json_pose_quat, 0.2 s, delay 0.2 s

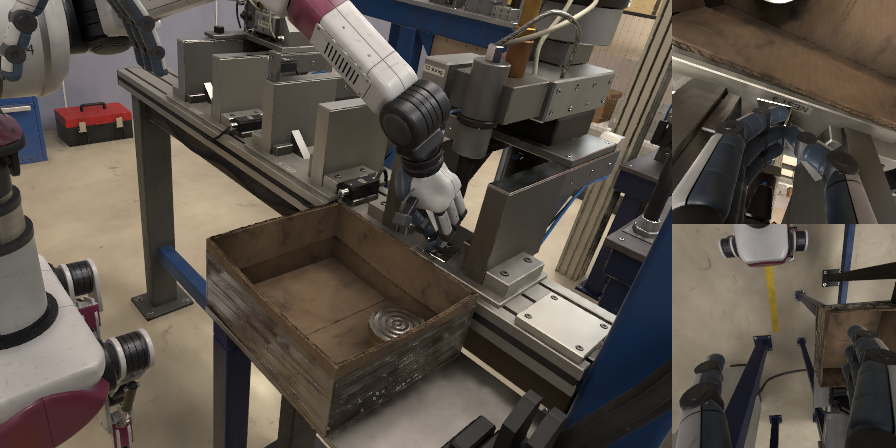R 451 90 1189, 0 0 -100, 0 100 0, 126, tips 0 -75 145, 23 74 147, 0 74 147, -23 74 147. L 663 531 940, 4 44 -90, -97 -20 -14, 0, tips 0 10 145, 23 -5 146, 0 -7 147, -23 -7 146. Camera 1066 -104 1349, -61 62 -49, 66 74 12
{"right": {"position": [0.451, 0.090, 1.189], "rotation": [0.000, 0.000, 1.000, 0.000], "gripper": 0.126, "thumb": [0.000, -0.075, 0.145], "index": [0.023, 0.074, 0.147], "middle": [0.000, 0.074, 0.147], "ring": [-0.023, 0.074, 0.147]}, "left": {"position": [0.663, 0.531, 0.940], "rotation": [0.187, -0.766, 0.603, 0.123], "gripper": 0.000, "thumb": [0.000, 0.010, 0.145], "index": [0.023, -0.005, 0.146], "middle": [0.000, -0.007, 0.147], "ring": [-0.023, -0.007, 0.146]}}

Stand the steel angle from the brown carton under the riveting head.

{"left": {"position": [0.663, 0.535, 0.936], "thumb": [0.000, 0.011, 0.145], "index": [0.023, -0.006, 0.145], "middle": [0.000, -0.007, 0.146], "ring": [-0.023, -0.008, 0.146]}}
